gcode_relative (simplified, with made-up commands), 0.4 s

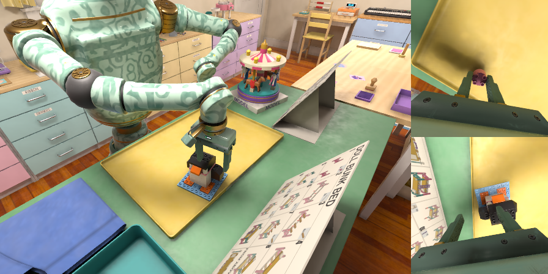R 604 -43 147, -1 1 -100, -97 -23 1, 74. L 299 240 50, -1 -1 -100, 45 -89 0, 30. Base. Camera 909 -383 598, -55 56 -62, 72 69 -1

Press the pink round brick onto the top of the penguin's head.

T1 G91 G1 X0.8 Y-6.8 Z0.1
T2 G91 G1 X3.3 Y-3.7 Z3.9 A0.0 B0.0 C-1.5 S0.0
